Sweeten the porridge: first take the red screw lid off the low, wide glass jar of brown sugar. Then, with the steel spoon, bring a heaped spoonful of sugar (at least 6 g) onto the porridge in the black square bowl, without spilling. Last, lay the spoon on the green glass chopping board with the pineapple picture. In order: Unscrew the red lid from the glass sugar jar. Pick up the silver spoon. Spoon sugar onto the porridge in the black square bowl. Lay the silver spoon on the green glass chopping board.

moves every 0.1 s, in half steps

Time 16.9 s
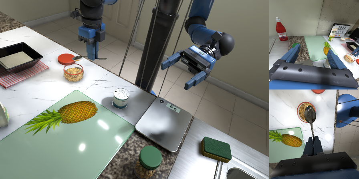C541 R479603402508600496546499589009e489553483 L548579360424530442439500579094e594577473

R493496483491500485500
R497498492494500494500
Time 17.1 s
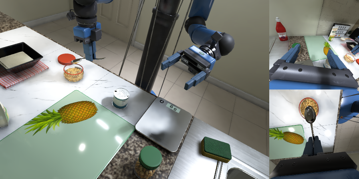C541 R478603400513599494546500589009e487552482 L548579360424530442439500579094e594577473

R500498496498500498500
hold
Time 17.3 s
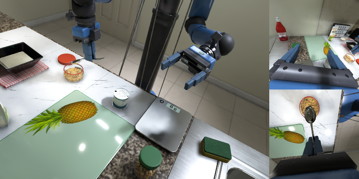C541 R478603400515599492546500589009e487552482 L548579360424530442439500579094e594577473

R500500500
hold
hold
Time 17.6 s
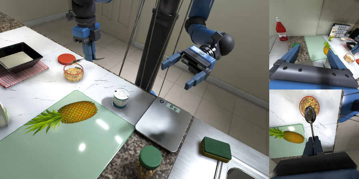C541 R478603400515599492546500589009e487552482 L548579360424530442439500579094e594577473

R496496504493500487500
R492494505486500473500
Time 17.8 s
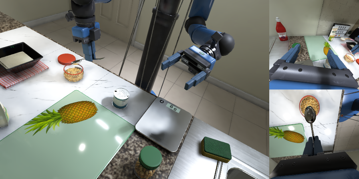C541 R478603400516598492546500589009e486553483 L548579360424530442439500579094e594577473

R487494507484500469500
R485496509484500469500
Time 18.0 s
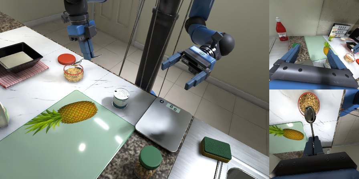C541 R477602400530594484546500589009e483554486 L548579360424530442439500579094e594577473

R485500509482500467500
R485502507482500467500
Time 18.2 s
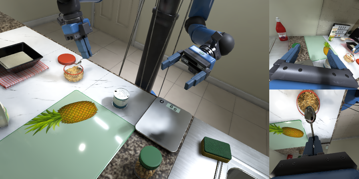C541 R475602401542588478546500589009e479556488 L548579360424530442439500579094e594577473

R485504509484500467500
R483504509484500469500
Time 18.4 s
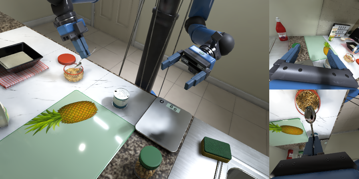C541 R473602402553581473546500589009e476556490 L548579360424530442439500579094e594577473

R481508511484502471500
R481512511486502473500
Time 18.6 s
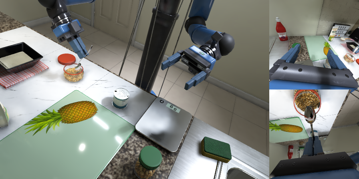C541 R471603403561572468546500589009e473557492 L548579360424530442439500579094e594577473

R487518507491500483500
R496522504
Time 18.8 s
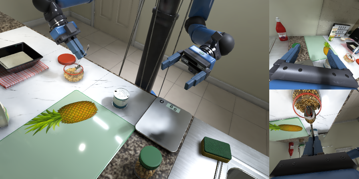C541 R470605404566567466546500589008e471556493 L548579360424530442439500579094e594577473

R504520498503500508500
R510516495509500517500
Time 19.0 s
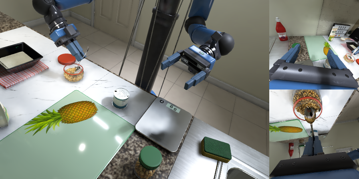C541 R470608404565568466546500589008e471556492 L547579360424530442439500579094e594577473

R515514493512500525500
R517516493516500531500
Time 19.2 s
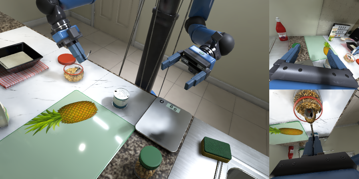C541 R471609403559575469546500589008e474556492 L548579360424530442439500579094e594577473

R512518495518500533500
R508520497518500531500
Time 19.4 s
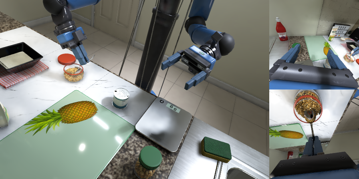C541 R473611403549584475546500589008e477556490 L548579360424530442439500579094e594577473

R504520496516500529500
R502520498514500529500
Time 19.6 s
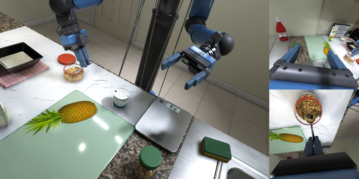C541 R473613402541589479546500589009e479556488 L548579360424530442439500579094e594577473

R498518502512500525500
R496514504509500519500
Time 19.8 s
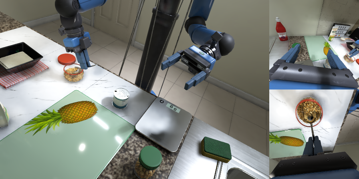C541 R473616402530594485546500589009e482555487 L548579360424530442439500579094e594577473

R492508505507500513500
R492506505505500508500
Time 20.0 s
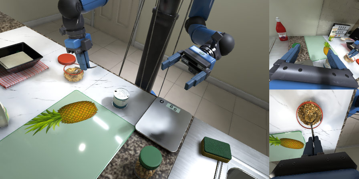C541 R472617403525596487546500589009e482555486 L548579360424530442439500579094e594577473

R496504504503500508500
R498502500503500510500
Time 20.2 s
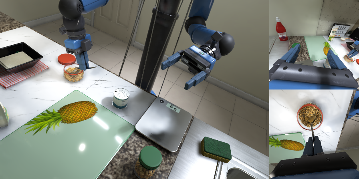C541 R472618403523597488546500589009e483555486 L548579360424530442439500579094e594577473

R504502498507500513500
R508502497511500519500
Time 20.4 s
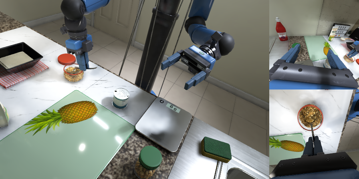C541 R472618403518598491546500589009e484554485 L548579360424530442439500579094e594577473

R512502495511500521500
R512500495511500521500
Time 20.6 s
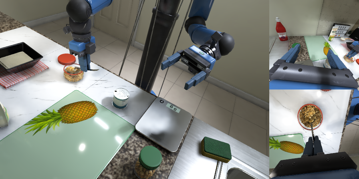C541 R473618402510599495546500589009e486553483 L548579360424530442439500579094e594577473

R512502495510498523500
R514504495512496523500
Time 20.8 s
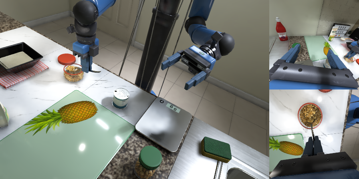C541 R475619401501600499546500589009e489551480 L548579360424530442439500579094e594577473

R514506499512494525500
R514506501512490525500
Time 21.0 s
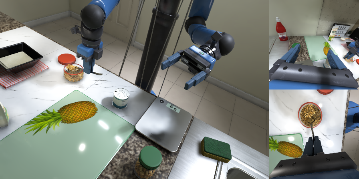C541 R476619401492600504544500590009e492548477 L548579360424530442439500579094e594577473

R512506503510488523500
R510502507509488521500
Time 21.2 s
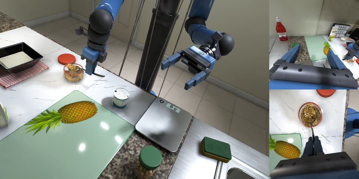C541 R478620401483598508540500592009e495546475 L548579360424530442439500579094e594577473

R509498511507486519500
R507494511505482516500
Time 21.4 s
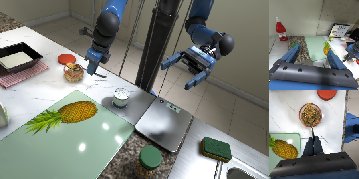C541 R479620402475597509535500594009e497547475 L548579360424530442439500579094e594577473

R507490513505482516500
R507488515507482519500
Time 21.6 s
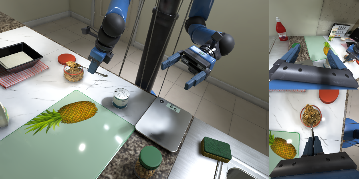C541 R479619404469595509528500596009e499549477 L548579360424530442439500579094e594577473

R511484515505480520500
R511480515504478522500
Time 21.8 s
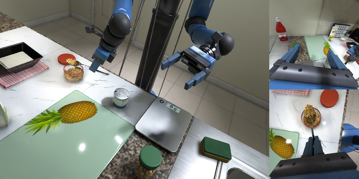C541 R480618405461592508520500598009e502551480 L548579360424530442439500579094e594577473

R509480515504482526500
R505482510504486526500
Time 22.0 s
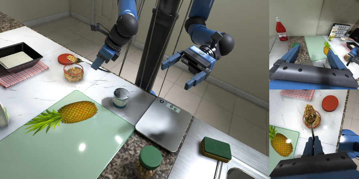C541 R481615407452588506513500599009e505554482 L548579360424530442439500579094e594577473

R502488506503492516500
hold
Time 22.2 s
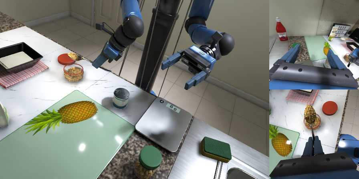C541 R482614407446584505510500600009e507555483 L548579360424530442439500579094e594577473

R500500500
hold
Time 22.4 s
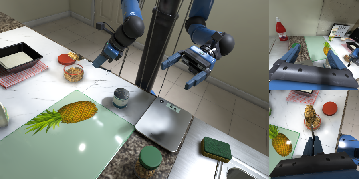C541 R482614407446584505510500600009e507555483 L548579360424530442439500579094e594577473

hold
hold
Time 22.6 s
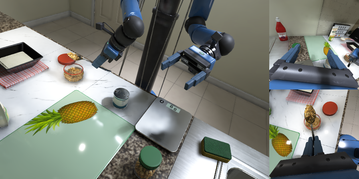C541 R482614407446584505510500600009e507555483 L548579360424530442439500579094e594577473

hold
hold
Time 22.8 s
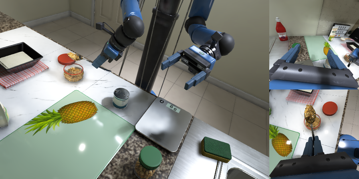C541 R482614407446584505510500600009e507555483 L548579360424530442439500579094e594577473

hold
hold
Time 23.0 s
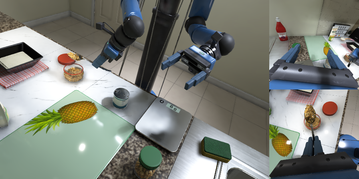C541 R482614407446584505510500600009e507555483 L548579360424530442439500579094e594577473

R490496503500498500500
R477494506500496500500
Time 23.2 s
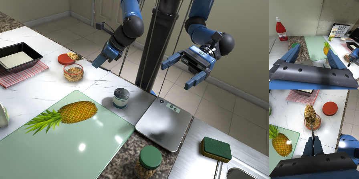C541 R481614407446584505509500600009e506555484 L548579360424530442439500579094e594577473

R459490509500494500500
R443486510500492500500
